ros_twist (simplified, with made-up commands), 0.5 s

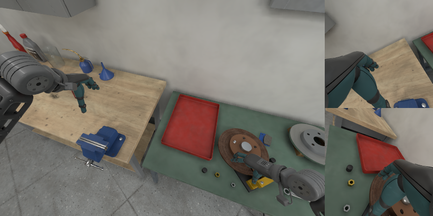R 403 -354 130, 0 0 -100, 82 57 0, 96, tips 16 -9 124, 24 103 125, 6 102 125, -10 40 66. L 557 308 397, 0 0 -100, -100 0 0, 96, tips 15 12 123, 21 -106 124, 4 -106 125, -13 -107 122. Base. Camera 234 5 778, 61 4 -79, 7 -100 0

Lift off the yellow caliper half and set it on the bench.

right_twist: {linear: {x: 0.007, y: -0.204, z: 0.031}, angular: {x: 0.00, y: 0.01, z: -0.30}}
right_gripper: {position: 0.096}
right_thumb: {thumb_x: 0.000, thumb_y: 0.000, thumb_z: 0.000}
right_index: {index_x: 0.000, index_y: 0.000, index_z: 0.000}
right_middle: {middle_x: 0.000, middle_y: 0.000, middle_z: 0.000}
right_ring: {ring_x: 0.000, ring_y: 0.000, ring_z: 0.000}
left_twist: {linear: {x: 0.000, y: 0.000, z: 0.000}, angular: {x: 0.00, y: 0.00, z: 0.00}}
left_gripper: {position: 0.096}
left_thumb: {thumb_x: 0.000, thumb_y: 0.000, thumb_z: 0.000}
left_index: {index_x: 0.000, index_y: 0.000, index_z: 0.000}
left_middle: {middle_x: 0.000, middle_y: 0.000, middle_z: 0.000}
left_ring: {ring_x: 0.000, ring_y: 0.000, ring_z: 0.000}
cmd_vel: {linear: {x: 0.000, y: 0.000}, angular: {z: 0.000}}
